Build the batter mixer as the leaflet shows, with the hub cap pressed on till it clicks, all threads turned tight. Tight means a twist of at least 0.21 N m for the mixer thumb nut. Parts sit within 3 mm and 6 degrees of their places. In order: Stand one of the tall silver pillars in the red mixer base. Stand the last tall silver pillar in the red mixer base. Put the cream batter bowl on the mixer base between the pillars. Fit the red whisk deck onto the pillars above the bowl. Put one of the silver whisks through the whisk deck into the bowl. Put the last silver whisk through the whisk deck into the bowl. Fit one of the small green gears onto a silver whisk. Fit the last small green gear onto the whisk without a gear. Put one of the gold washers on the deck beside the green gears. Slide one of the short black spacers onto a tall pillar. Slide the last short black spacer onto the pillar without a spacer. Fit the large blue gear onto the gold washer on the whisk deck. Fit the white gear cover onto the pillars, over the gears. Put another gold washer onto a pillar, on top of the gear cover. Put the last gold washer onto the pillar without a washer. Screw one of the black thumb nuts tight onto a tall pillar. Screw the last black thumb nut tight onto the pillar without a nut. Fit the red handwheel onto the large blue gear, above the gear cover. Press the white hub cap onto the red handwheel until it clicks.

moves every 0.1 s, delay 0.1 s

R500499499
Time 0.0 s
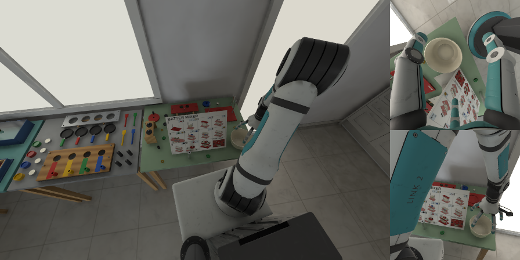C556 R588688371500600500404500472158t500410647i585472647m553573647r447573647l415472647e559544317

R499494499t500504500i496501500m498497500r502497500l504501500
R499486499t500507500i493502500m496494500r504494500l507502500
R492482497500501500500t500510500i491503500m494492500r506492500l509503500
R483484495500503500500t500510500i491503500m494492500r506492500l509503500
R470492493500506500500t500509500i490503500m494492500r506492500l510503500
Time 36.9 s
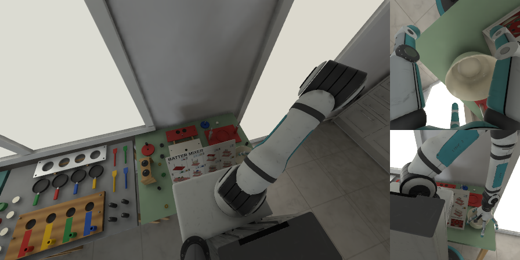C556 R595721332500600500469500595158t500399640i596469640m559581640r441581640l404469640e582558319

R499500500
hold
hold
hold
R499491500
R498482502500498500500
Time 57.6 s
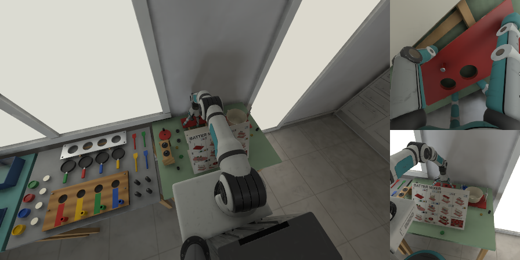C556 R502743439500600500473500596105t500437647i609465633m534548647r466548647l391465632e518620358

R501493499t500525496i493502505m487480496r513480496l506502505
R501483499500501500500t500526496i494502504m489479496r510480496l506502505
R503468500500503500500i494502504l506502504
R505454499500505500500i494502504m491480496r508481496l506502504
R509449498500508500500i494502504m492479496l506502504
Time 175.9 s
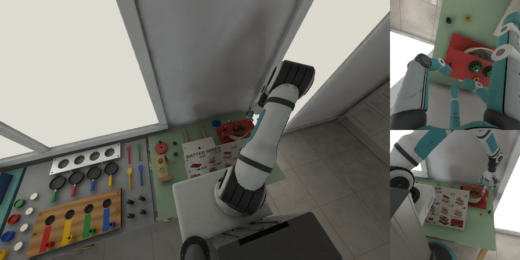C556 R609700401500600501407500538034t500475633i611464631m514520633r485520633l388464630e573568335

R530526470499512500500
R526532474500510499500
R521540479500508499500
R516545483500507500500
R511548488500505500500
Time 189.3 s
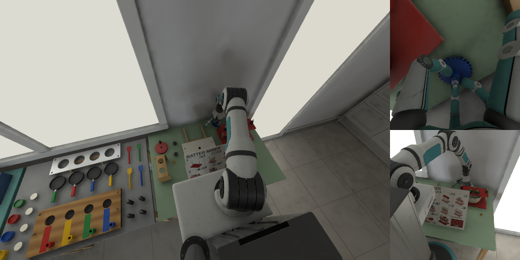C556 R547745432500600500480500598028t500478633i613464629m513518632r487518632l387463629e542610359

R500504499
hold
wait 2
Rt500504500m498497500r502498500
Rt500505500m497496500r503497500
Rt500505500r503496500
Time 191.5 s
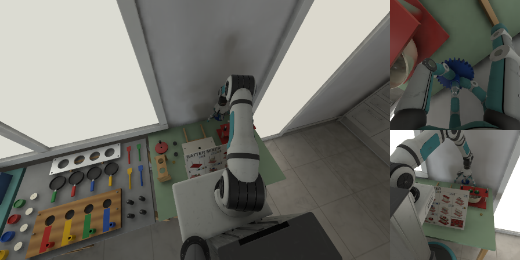C556 R550718430500600500489500599013t500486632i596469642m509512632r491512632l403469641e543587354

R520456489500513500500
R523463487500515500500i497501502l505502502
R525472486499517500500i499500500
R526480485499518500500
R527486485500518500500
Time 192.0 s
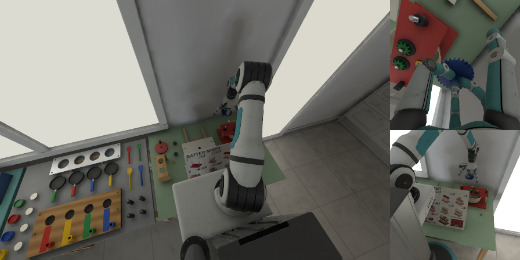C556 R562700424500600500517500599013t500486632i592470644m509512632r491512632l411471645e549572347

R527490485500519500500i498501501
R527493484500519500500
R528495484500519500500
R527495484500519500500
R527496484499519500500
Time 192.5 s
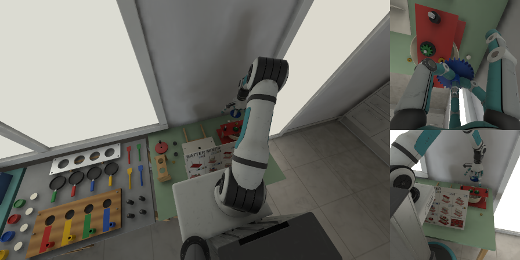C556 R577697416500600500550500586013t500486632i590471645m509512632r491512632l411471645e556567342

R526499485499518500500
R524503486500516500500
R518508489500512500500
R511515492500508499500
R505515496500504499500
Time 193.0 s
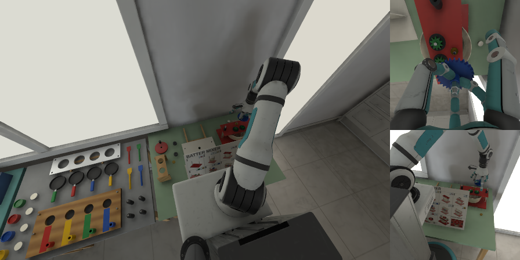C556 R588700410500600500571500571013t500486632i590471645m509512632r491512632l411471645e561568341

R501508498
R500501499
hold
hold
hold
R494500498
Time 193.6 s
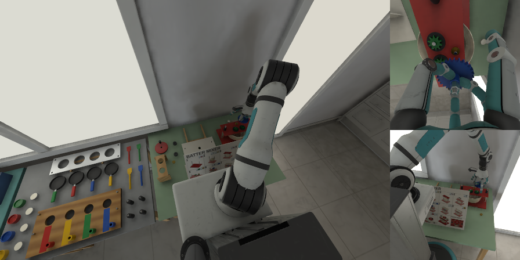C556 R588703410500600500572500570013t500486632i590471645m509512632r491512632l411471645e562569341

R487502497i499500500m495494496r505493494
R482506497
R481508497499500499500
R484512497
R489513498
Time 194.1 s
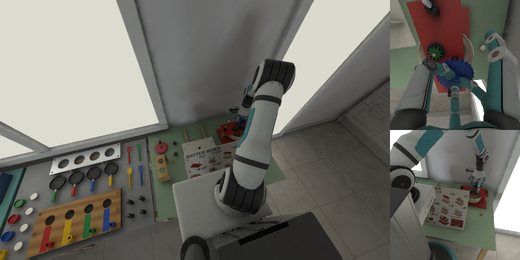C556 R581706409501600499572500570013t500486632i589471645m508512632r491512632l411471645e558570343

R495509498
hold
hold
R500499499
hold
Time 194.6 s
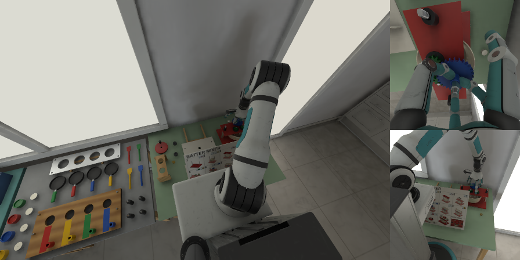C556 R579710409501600499572500570013t500486632i589471645m508512632r491512632l411471645e558571344

hold
hold
R500501499
R500503499
R500505499
R500505499
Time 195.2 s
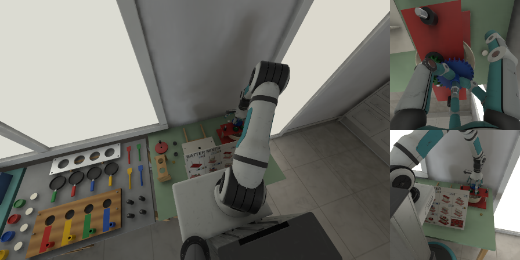C556 R579711409501600499572500570013t500486632i589471645m508512632r491512632l411471645e558572345

R500505498
R500504499
R500504499
R500505499
R500504499
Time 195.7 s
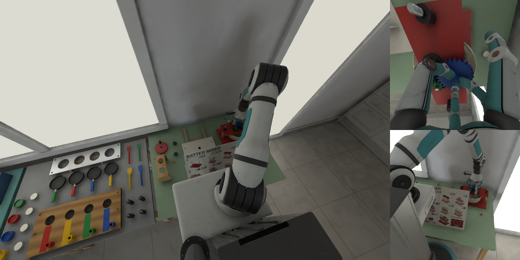C556 R579714409501600499572500570013t500486632i589471645m508512632r491512632l411471645e559574346

hold
R500499498
hold
hold
hold
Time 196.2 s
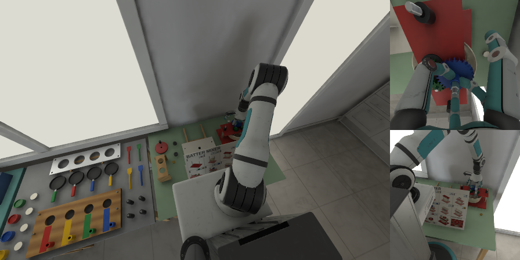C556 R579714409501600499572500570013t500486632i589471645m508512632r491512632l411471645e559574346

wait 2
R499499499t500505497m497496497r503496497
Rt500501500m500499500r500499500
R500498499t500499500m500501500r500501500
Rr500501500
Rt500499499m501501499r500501499
Rt500499499r499501499
R500496499t500495499i502500499m503504499r497504499l498499499
R500492499t500494500i512496493m503504500r497504500l489496494
R500489499501500500500i516495491r498503501l487496492
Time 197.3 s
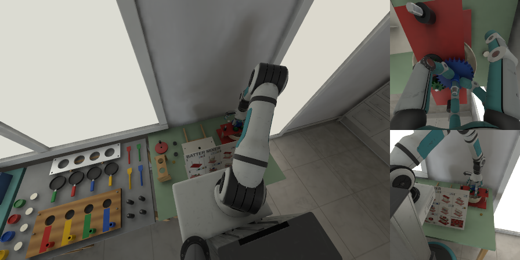C556 R579713409501600499572500570021t500482632i590471645m511515631r489516631l410471644e559573345

R499489499501500501500t500498501i516495490m501502501r499501501l484495490
R500492499501500501500i512496491
Rl492497494
Rl493498494
hold
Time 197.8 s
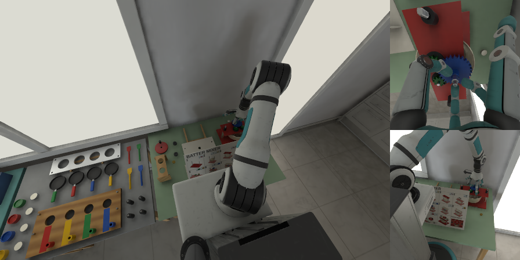C556 R579710409500600500572500570027t500478633i608465634m512517632r487518632l392465633e559571344

R499499499i504499496
hold
R499497499t500498500m502502501r499501501
R499490498t500495500i502499498m504504501r497504501
R497481497500499500500t500491500i505498496m505507500r495507500
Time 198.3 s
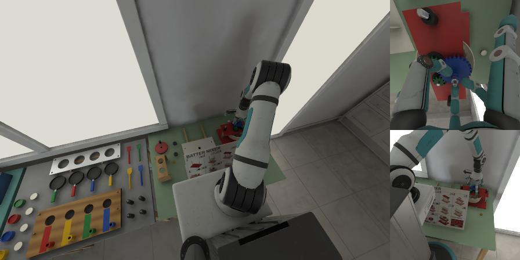C556 R579709408500600500572500570031t500476633i608465634m514519633r487519633l388464629e558570343

R490474494500496500500t500489502m506509502r494509502
R481473490500492500500t500489506i504499496m507509506r493510506
R472479486500488500500t500490509m507510510r493510510
R464488483500485500500t500490511m507509511r493509511
R459499481500483500500t500490508m507509508r493509508
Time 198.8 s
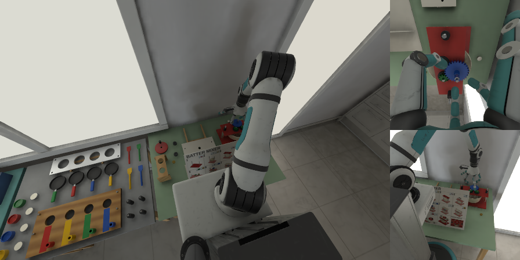C556 R568698403500600500559500581065t500460642i612464629m524533642r476533642l388464629e551559337

R457506479500482500500t500489504m506509504r493509504
R457511478500481500500t500489501m506509501r493509501
R457512479500481501500t500489500m507509500r493509500
R456514479500481501500t500488500m507510500r493509500
R456515479500482500500t500488500m507510500r493510500
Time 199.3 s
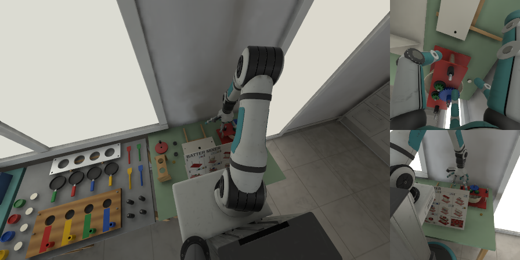C556 R544704393500600500528500596098t500443646i612464629m533546646r466546646l388464629e540556336

R457515479500482500500t500488500m507510500r493510500
R457516479500481501500t500489500m507510500r493510500
R457518479499481501500t500489500m507509500r493510500
R458521479499482500500t500489500m507509500r493509500
R460526481500483500500t500491500m505507500r495507500
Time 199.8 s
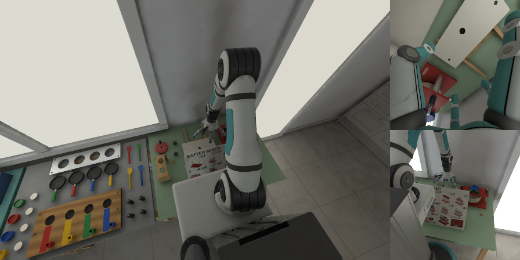C556 R521713382501600500494500600134t500425647i612464629m544560647r456561647l388464629e527559338

R464532482500485501500
R472537485500488501500t500498500
R481539490500491501500m501501500
R490534494
R497526497501498501500
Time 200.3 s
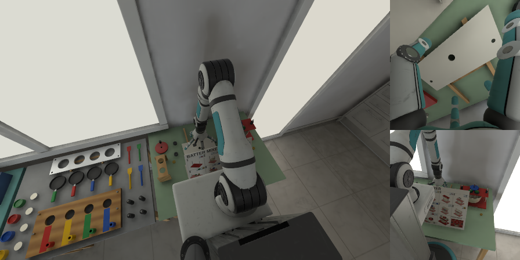C556 R508732376500600499474501597145t500420647i612464629m547565647r453565647l388464629e516573346

R500514499
R501505499500500500500
R501500500
hold
hold
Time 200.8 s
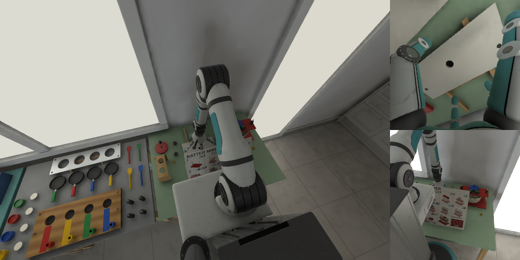C556 R507737376500600500474500596145t500420647i612464629m547565647r453565647l388464629e515576348

hold
hold
R502499500
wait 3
R501505500
R501510500501500500500
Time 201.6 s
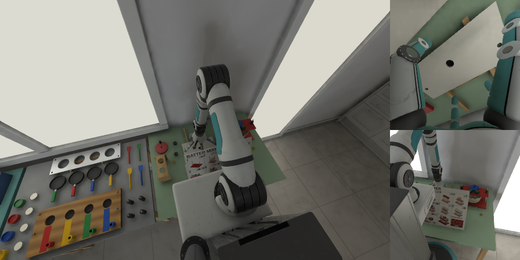C556 R508737376500600500474500596145t500420647i612464629m547565647r453565647l388464629e515577348

R501514499
R501513499
R501509499
R501503500
hold
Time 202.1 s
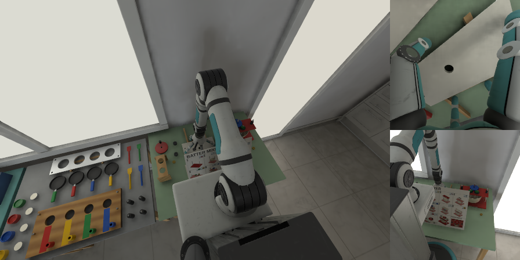C556 R508743376500600501474499596145t500420647i612464629m547565647r453565647l388464629e515582350

hold
Rt500504500m498497500r502497500
Rt500508500m496494500r504495500
Rt500510500m494492500r506492500
Rt500510500m494491500r506491500
Rm493491500r507491500
Rt500494500m499500500r500499500
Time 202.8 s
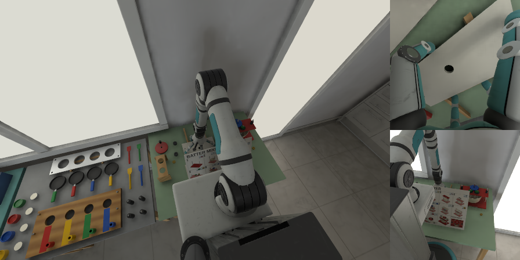C556 R508743376500600501474499596126t500429647i612464629m542557646r458557646l388464629e515582350

Rt500504501i498500502m496494501r504494501l502500502
Rt500516501i495501505m493488501r508488501l504501504
Rt500523500i494502505m488482500r513482500l506502505
Ri494502505l506502505
R501495499t500526498i494502505m486480498r513480498l506502505
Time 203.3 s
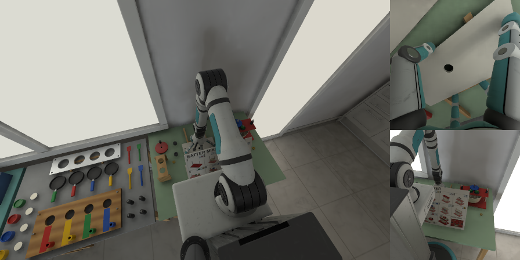C556 R508743376500600501474499596120t500429647i608465634m538554647r462554647l392465633e515582350

R502486499500501500500i494502505l506502505
R503473501500503500500i494502504m489481498r511480498l506502504
R505460502500506500500i494502504m491480498r509480498l506502504
R509456502500510500500r509479498l506502504
R512459503500513501500i494502504m492480498r508479498l507502504
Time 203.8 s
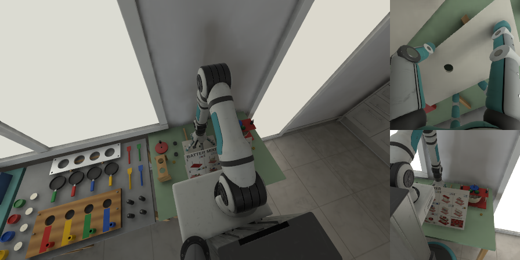C556 R509730376500600501480499598118t500429647i601467639m536554647r464554647l399467639e518569344

R514466505500516501500
R516471506500518500500
R516476505499519500500i494502504m493479498r508479498l507502504
R516479505499519500500
R516482505500518500500
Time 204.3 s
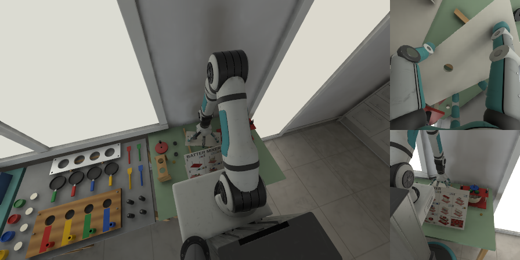C556 R516715379500600500512500599118t500428647i601467639m536553647r463553647l401468640e525558337

R516484505500518500500i495502503m494479498r507478498
R516485505500519500500
R517486505500519500500
R516488505500518500500i494502504m494478498r506478498
R516489505500518500500
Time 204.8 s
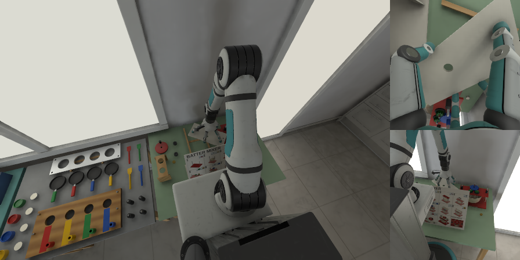C556 R525707382500600500545500589118t500428647i601467639m536553647r463553647l402468640e530554334

R516489505500519500500
R516490505500519500500
R516491506500518500500i495502503m495478498r505478498
R516491506500518500500
R516492505500519500500
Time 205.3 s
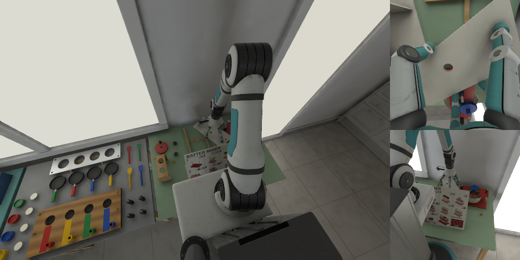C556 R533702386500600500572500569118t500428647i600467639m537553647r463553647l402467640e535552332

R516493504500519500500
R516493504500518500500i494503504m496478498r504477498
R515493505500518500500
R516493505500519500500
R516493505500519500500
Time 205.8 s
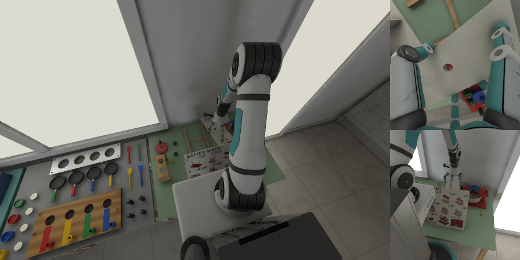C556 R541699389500600500592500540118t500428647i600467639m537553647r462552647l402467640e539552331

R516494505500519500500m497478498r504478498
R515494505500518500500
R516494505500518500500
R516494505500519500500
R515495505500519500500m498478498r503478498
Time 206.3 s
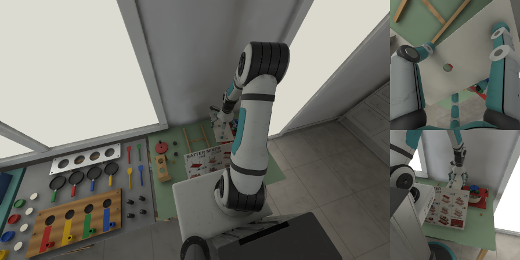C556 R549696392500600500600500506118t500428647i600467639m537552647r462552647l402467640e543552331

R515494505500518499500
R515494504500518499500
R516494504500519500500
R516495505500519500500t500528499m499478498r502478498
R515495505500518500500
